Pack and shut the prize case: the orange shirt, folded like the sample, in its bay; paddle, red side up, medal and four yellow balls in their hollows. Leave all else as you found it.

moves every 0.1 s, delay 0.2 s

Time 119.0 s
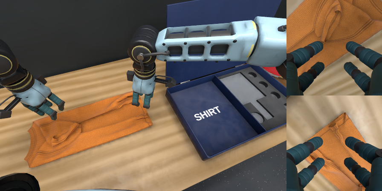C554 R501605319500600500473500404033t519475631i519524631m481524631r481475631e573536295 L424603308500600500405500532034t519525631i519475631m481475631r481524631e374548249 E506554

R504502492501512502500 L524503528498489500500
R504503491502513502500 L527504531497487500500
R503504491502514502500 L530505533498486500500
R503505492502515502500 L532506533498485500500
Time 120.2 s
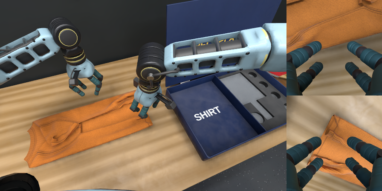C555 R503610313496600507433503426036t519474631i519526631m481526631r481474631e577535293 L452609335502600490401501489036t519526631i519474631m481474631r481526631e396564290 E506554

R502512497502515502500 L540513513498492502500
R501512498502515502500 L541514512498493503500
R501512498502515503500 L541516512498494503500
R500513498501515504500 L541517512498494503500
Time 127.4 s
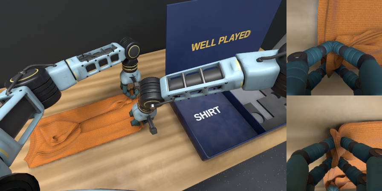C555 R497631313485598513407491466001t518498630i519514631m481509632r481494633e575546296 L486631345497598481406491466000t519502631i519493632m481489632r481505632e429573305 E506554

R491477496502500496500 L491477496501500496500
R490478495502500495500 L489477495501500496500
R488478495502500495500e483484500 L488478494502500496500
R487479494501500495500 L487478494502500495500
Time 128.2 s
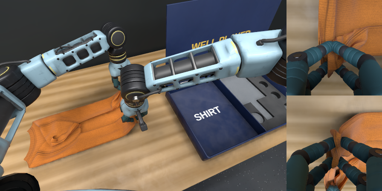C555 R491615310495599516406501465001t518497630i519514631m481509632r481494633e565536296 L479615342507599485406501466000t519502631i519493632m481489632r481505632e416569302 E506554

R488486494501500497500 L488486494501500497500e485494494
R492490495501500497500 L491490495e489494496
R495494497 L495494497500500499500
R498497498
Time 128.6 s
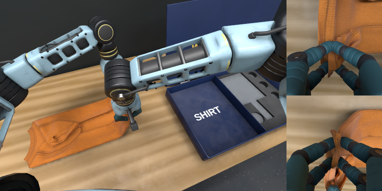C554 R487611309499598518406505466001t518497630i519514630m481509632r481494633e560534295 L475611341511598486406506466000t519502631i519493632m481489632r481505632e411568300 E506554

hold
L501499499
hold
hold
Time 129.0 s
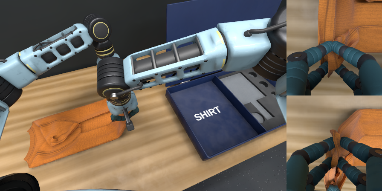C555 R485609308501598519406507466001t518497630i519514630m481509632r481494633e558533295 L473609340512598486406507466000t519502631i519493632m481489632r481505632e409566299 E506554

L501499499
hold
R502499499 L502499499
hold
L502499499
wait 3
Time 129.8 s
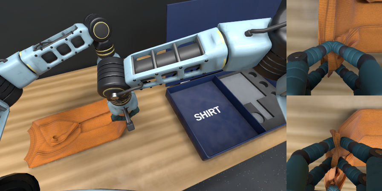C555 R485609308501598519406507466001t518497630i519514630m481509632r481494633e558533295 L474609340512598486406506466000t519502631i519493632m481489632r481505632e410566299 E506554

B499503500
B495510500
B490521500
B485532500
B480543500
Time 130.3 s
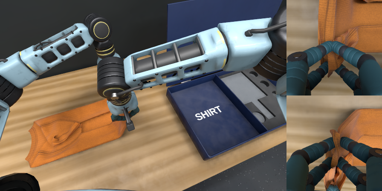C555 R485609308500598518406506466001t518497630i519514630m481509632r481494633e556533294 L473609340511598485406506466000t519502631i519493632m481489632r481505632e408566299 E506554

B476551500
R498500499 B473557499
B472560499
B471561500
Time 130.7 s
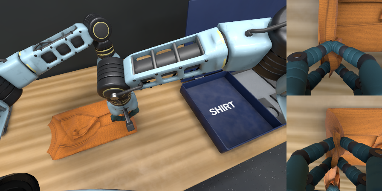C555 R485609308501598519406507466001t518497630i519514630m481509632r481494633e558533295 L474609340512598486406506466000t519502631i519493632m481489632r481505632e409566299 E506554

B472560500
B473557500
B476551499
B480543500
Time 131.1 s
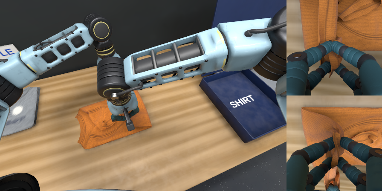C554 R486609309501598519406507466001t518497630i519514630m481509632r481494633e559533295 L474609340512598486406507466000t519502631i519493632m481489632r481505632e410566300 E506554

B484534500
B489523500
B494512500
hold
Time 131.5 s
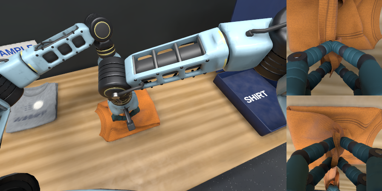C554 R486609309501598519406507466001t518497630i519514630m481509632r481494633e560533296 L475609341512598486406507466000t519502631i519493632m481489632r481505632e411566300 E506554

hold
hold
hold
hold
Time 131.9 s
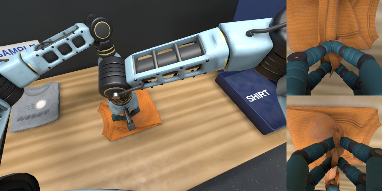C555 R485609309500598518406507466001t518497630i519514630m481509632r481494633e558533295 L474609340512598486406506466000t519502631i519493632m481489632r481505632e409566299 E506554

hold
hold
hold
hold
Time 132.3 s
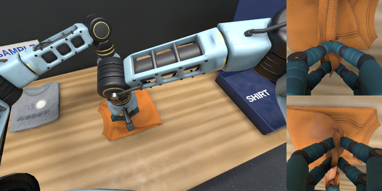C555 R485609309501598519406507466001t518497630i519514630m481509632r481494633e558533295 L474609340512598486406507466000t519502631i519493632m481489632r481505632e410566299 E506554

hold
hold
hold
hold
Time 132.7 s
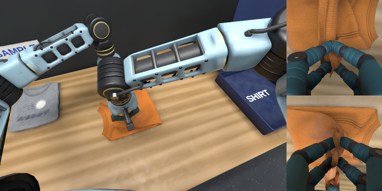C555 R485609308501598519406507466001t518497630i519514631m481509632r481494633e558533295 L474609340512598486406506466000t519502631i519493632m481489632r481505632e410566299 E506554

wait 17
R499501498 L499501498
R497503497501500499500 L497503497501500499500
R494507495501500498500 L494506495501500498500
R491510493501500497500 L491509494501500497500
R489512492501500497500 L489512493501500497500
R488514492501500497500 L488514493501500496500
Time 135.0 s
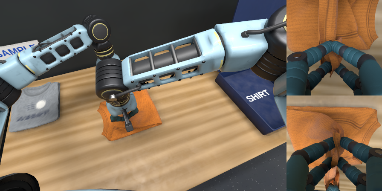C555 R484610308502598519406508466001t518497630i519514630m481509632r481494633e556533295 L473610340513598486406508466000t519502631i519493632m481489632r481505632e408567298 E506554

R489515492502500497500 L488515492501500496500
R489516493502500497500 L488516492501500496500
R489516493502500497500 L488516493502500496500
R489516494502500496500 L489516494502500496500
